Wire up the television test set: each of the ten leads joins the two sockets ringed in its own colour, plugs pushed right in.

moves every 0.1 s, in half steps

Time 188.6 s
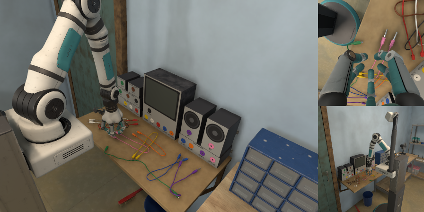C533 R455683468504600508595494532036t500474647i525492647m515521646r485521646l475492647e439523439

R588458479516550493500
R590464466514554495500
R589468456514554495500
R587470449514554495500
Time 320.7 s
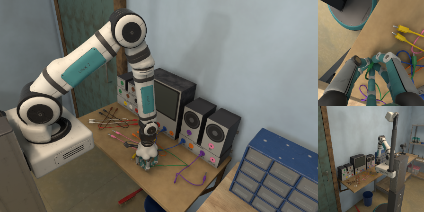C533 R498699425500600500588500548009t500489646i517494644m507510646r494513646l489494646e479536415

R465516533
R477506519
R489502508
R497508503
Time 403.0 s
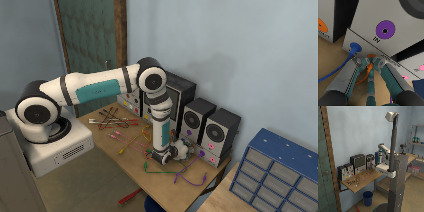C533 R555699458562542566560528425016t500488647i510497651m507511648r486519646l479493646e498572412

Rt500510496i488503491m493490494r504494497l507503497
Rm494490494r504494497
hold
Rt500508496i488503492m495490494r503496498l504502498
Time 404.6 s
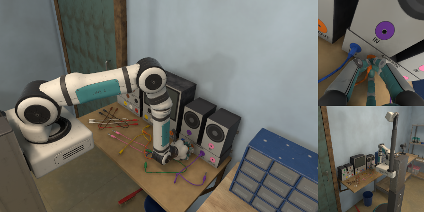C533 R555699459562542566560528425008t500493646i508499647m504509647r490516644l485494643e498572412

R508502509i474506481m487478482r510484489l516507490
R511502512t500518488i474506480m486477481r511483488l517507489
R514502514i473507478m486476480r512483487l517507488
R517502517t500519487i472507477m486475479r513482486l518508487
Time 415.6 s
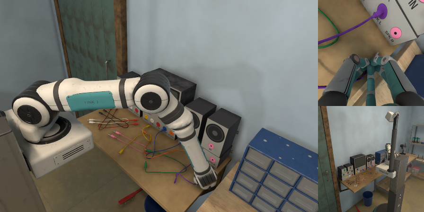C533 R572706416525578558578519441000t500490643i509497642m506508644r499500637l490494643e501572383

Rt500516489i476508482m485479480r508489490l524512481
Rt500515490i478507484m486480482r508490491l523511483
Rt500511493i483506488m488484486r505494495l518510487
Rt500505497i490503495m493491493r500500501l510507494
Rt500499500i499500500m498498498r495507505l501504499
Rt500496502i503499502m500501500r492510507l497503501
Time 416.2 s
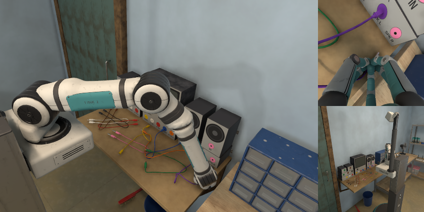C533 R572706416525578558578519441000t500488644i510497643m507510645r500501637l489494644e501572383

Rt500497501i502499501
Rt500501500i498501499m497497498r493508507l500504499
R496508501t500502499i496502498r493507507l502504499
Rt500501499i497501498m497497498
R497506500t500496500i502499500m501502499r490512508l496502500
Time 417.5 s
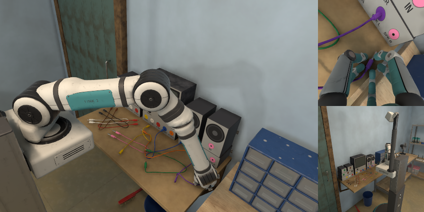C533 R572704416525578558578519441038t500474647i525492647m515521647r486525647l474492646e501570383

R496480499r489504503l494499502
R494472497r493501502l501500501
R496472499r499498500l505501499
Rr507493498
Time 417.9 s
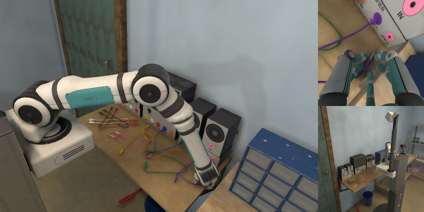C533 R572699416525578558578520440043t500474647i525492646m515521647r476528650l471491648e500566383

R497494500r508493497
Rr507495498
Rl501500500
R496498499t500503500i498501500m499498500r503497499l503500500
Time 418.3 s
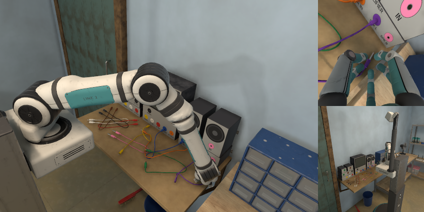C533 R572699416525578558578520441037t500474647i525492646m515521647r484522647l474492647e500565383

R492496494497502500500t500505500i494502500m497496500r504495500l506501500
R488490484493508501500t500505500i491503500m497496500l509503500
R478484468490516504500t500505500i495501500m497496500r503496500l505502500
R468484458489520505500t500505500i495501500m497496500r504495500l505502500
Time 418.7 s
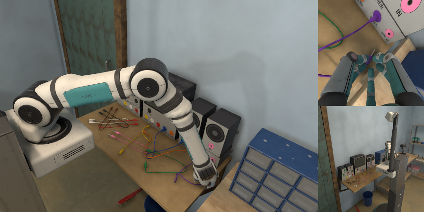C533 R569697412527581553574518435026t500479647i518494647m512517647r487517647l482494647e498560382

R467486457489520505500t500502499i497501498m498497498r503496498l504501498
R474494464490516507500t500510495i486505492m492488492r509488492l514505492
R485504478493510504500t500502500i499501500m499498500r501498500l501500500
R493508493496506501500t500506497i492502496m495493496r505493496l508502496
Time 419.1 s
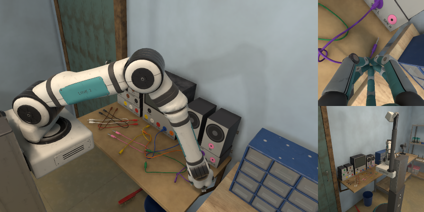C533 R564697404530585543564516425009t500487644i511497643m507510643r493510644l489497643e496555381

R496504499499502501500t500509495i487504492m492489492r508488492l513504492
R497498500t500498501i504499502m502503502r498503502l496499502
Rt500498502i503500502m501502502r499501502l497500502
Rt500499501r499501501
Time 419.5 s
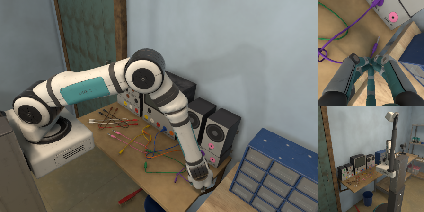C533 R564697404529586543564516424011t500486645i512496644m508511645r492511645l488496645e496555381

Rt500498501i504499502m502502502r498502501l497499502
Rt500498501i503499502l497499502
hold
hold
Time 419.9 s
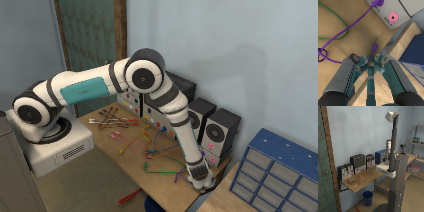C533 R564697404529586543564516425016t500484646i515495646m509512647r491512646l485495647e496555381

R504498507503496497500
R510500516507494496500
R511502520509492495500
R512502521510490493500
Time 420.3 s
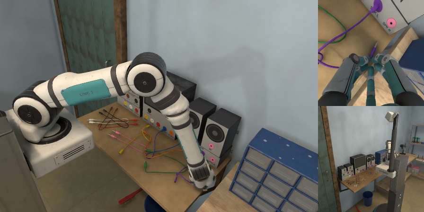C533 R567698408530582548568517429016t500484647i515495647m510513647r491512646l485495647e497557381

R512502524511490495500
R512506524511490495500
R514506523510492493500
R512508521510492493500
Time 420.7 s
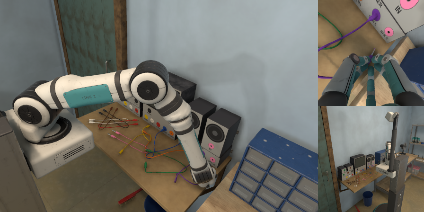C533 R570699414529577557574520435016t500484647i515495647m510513647r491512646l485495647e499563381

R510508519509492495500
R507510516507494496500
R504510510504496496500
R501510504503498497500
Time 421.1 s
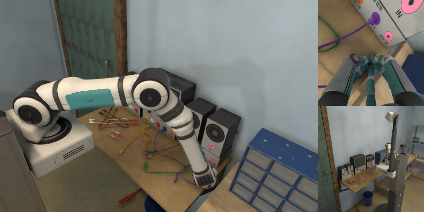C533 R572702417529573561577520440016t500484647i515495647m510513647r491512646l485495647e500568382

R499512501
R499514501
R499514501
R497516500r498500501
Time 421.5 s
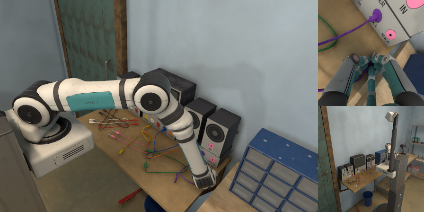C533 R572705417529573562577521440016t500484647i515495647m510513647r493513646l487492646e501572382

R497514500l498503500
R497512500r496500502
R497510500r494500502
Rr493500502l494504502
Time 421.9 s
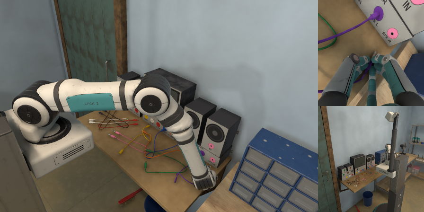C533 R572706417529573562577521440016t500483647i515495647m510513647r495514645l488491645e502573381

Rl494505502
Rr492499503l493506503
Rr491499503
R497508500r490499503l493507503
R496510501r489499502l493507503
R496510501l492508503
R496512501r488499503l491509503
Rr487499503
Rr486499503l490510503
Rr485499503
Rl489511503
Rr484499503
R497506500r483498503l488512503
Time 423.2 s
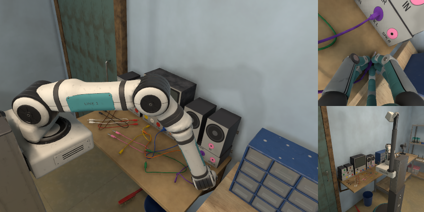C533 R572706417529573562577520440016t500483647i515495647m510513647r494514646l487491646e502573381

R497498500r483498503l488513503
R494490500r483498502l489513502
R493480498l491514501
R487464496r489495500
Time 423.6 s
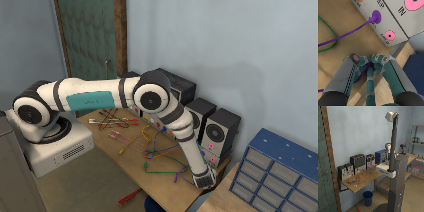C533 R572703417529573562577521439022t500484647i515495647m510513647r483518649l477496649e501570382

R477446494500502500500r494492499l499511498
R460430499500506500500r498489497l504511497
R445424509500510500500r501486496l507511496
R432432524501512499500r503485494l510508495
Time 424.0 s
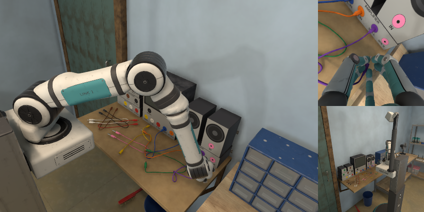C533 R565689417532573560574521436025t500484647i515495647m510513647r479520651l473498651e495554382

R423446535501512499500r505484493l512508494
R420458541501514501500r506483493l512510493
R421466545501514501500r507484493l513509493
R425474552501514499500r507484493l512509493
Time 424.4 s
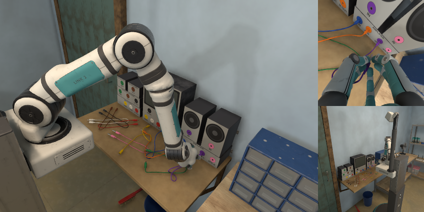C533 R548680426539572557567521428020t500484647i515495647m510513647r486516649l479495649e487539389

R432480560501516499500r506484492l512509493
R449484571500516500500r504485492l511510493
R469488583500514500500r502485492
R497492586503510500500l509512493
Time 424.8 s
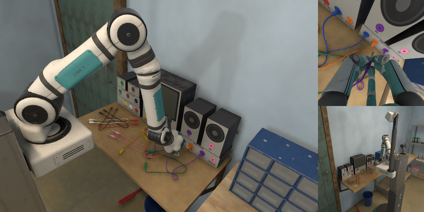C533 R537676441545572552558520421016t500484647i515495647m510513647r494513646l484493647e481533402

R524496583503508500500r498486494
R534500567500506500500
R530500549r495487496
R521498527501502499500l509513493
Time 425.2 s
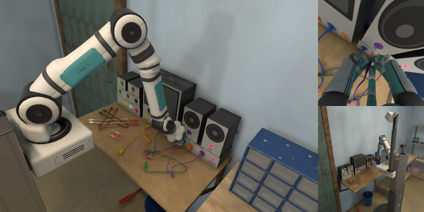C533 R543676457547572550555521419015t500484647i515495647m510513647r495513645l484494647e480536412

R511498512r494487496
Rr493487496
hold
Rr492487497
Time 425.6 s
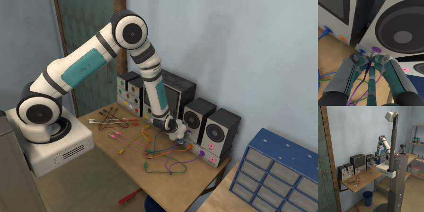C533 R545676458548572551554521419015t500484647i515495647m510513647r494513645l484494647e480536413

Rr491487497l510514493
Rl510514492
Rr491486496
hold
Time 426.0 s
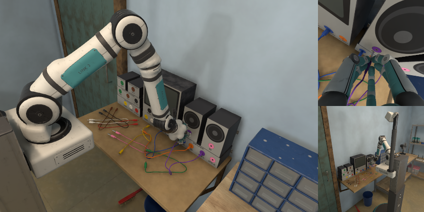C533 R545676458548571551554521419017t500484647i515495647m510513647r492514647l484494647e480536413

Rl511515492
hold
Rr493485495
R500500497l511515491
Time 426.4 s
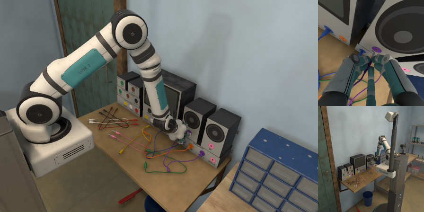C533 R545676458548571551554521419017t500484647i515495647m510513647r490514647l484494647e480536413

hold
R500498497r494484494
Rr495484494l511516491
hold
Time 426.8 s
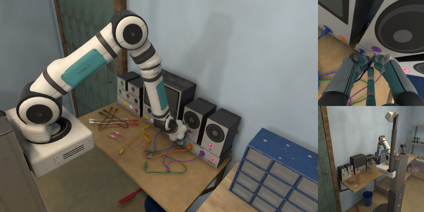C533 R545676458548571551554521419018t500484647i515495647m510513647r489514647l484494647e480537413

hold
R503496503499494504500r496483493l511516490
R508494506496490507500
R511494506496494504500r497483493l511517490
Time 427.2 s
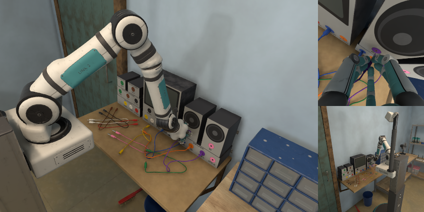C533 R546676459544574551557521420018t500484647i515495647m510513647r489514647l485494647e480536412

R508496506
R506498506r497482493
R504498504
R504498504r498482493l511518490
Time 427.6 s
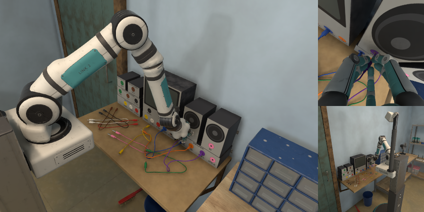C533 R548676460543574551557521421018t500484647i515495647m510513647r489514647l485494647e480537413

R506498506
R506496506r499481492l511518490
R506496506
hold
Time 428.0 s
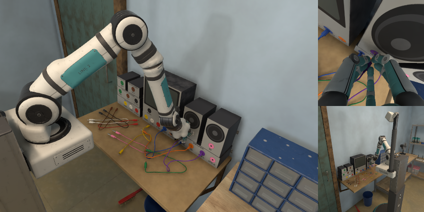C533 R548676461543575550557521420018t500484647i515495647m510513647r488514647l484494647e480537413

Rr501481491l512519489
hold
Rr502481491
Rr502480491
Rr503480491l512520489
Rl513520489
Rr504480490
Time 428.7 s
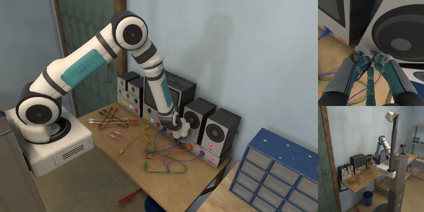C533 R548676461543575550557521420018t500484647i515495647m510513647r488514648l484494647e480537413

Rl513520488
Rr505479489
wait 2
Rr506479489l514520487
Rr506478488
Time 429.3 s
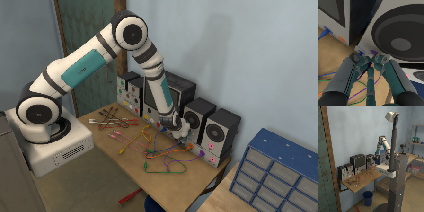C533 R548676461543575550557521420018t500484647i515495647m510513647r489514648l484494647e480537413

Rr506478488
Rr506478488l514521487
Rr507478488
hold
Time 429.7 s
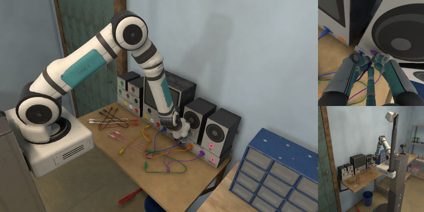C533 R548676461543575550557521420018t500484647i515495647m510513647r489515647l484494647e480537413

Rr507477487
R503496503
R499496499
R494496494
